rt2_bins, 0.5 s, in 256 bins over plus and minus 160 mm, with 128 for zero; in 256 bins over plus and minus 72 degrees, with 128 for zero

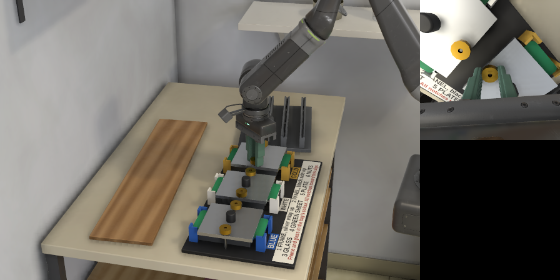R 533 52 68, 0 0 -100, 83 -56 0, 24. Base. Camera 17 1526 948, 35 -81 -47, -92 -39 -2

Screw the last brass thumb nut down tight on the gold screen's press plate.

0 128 128 128 128 128 83 164 128 128 128
